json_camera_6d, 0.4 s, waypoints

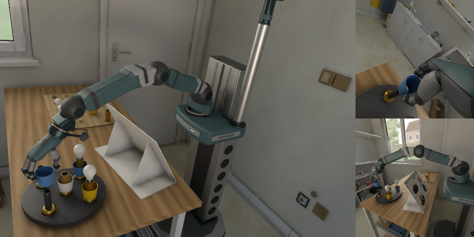R -435 181 866, -14 88 45, -70 23 -68, 47, tips 15 13 124, 21 75 125, 4 74 125. Base. Camera 796, 14 -88 -44
{"arm": {"position": [-0.435, 0.181, 0.866], "rotation": [0.701, 0.407, -0.585, -0.699, 0.229, -0.678], "gripper": 0.047, "thumb": [0.015, 0.013, 0.124], "index": [0.021, 0.075, 0.125], "middle": [0.004, 0.074, 0.125]}, "base": [0.000, 0.000, 0.000]}

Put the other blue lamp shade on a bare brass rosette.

{"arm": {"position": [-0.440, 0.227, 0.889], "rotation": [0.702, 0.406, -0.585, -0.697, 0.226, -0.680], "gripper": 0.032, "thumb": [0.015, 0.030, 0.122], "index": [0.021, 0.065, 0.124], "middle": [0.004, 0.068, 0.124]}, "base": [0.000, 0.000, 0.000]}
